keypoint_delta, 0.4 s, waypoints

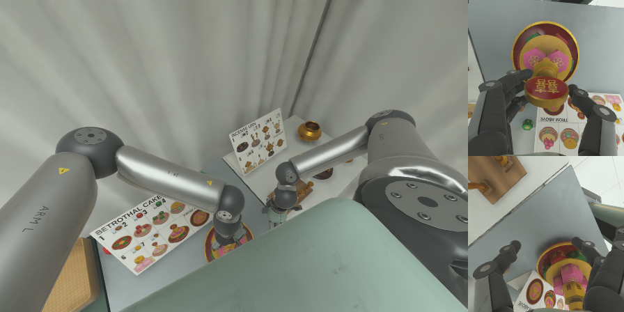R 163 712 208, -1 100 0, 12 1 -99, 83, tips 0 -51 145, 23 103 129, 0 49 147, -23 102 129. L -20 653 118, -1 100 0, -80 -1 -60, 67, tips 0 44 145, 23 -30 146, 0 -41 147, -23 -30 146. Base. Camera 884, 0 79 61, 100 0 0

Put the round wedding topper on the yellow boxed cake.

R500500500499500504500500495t500499500i500500500m500500500r500500500 L500510500512500509488499492t500493499i500500500m500512499r500499500 B500500500
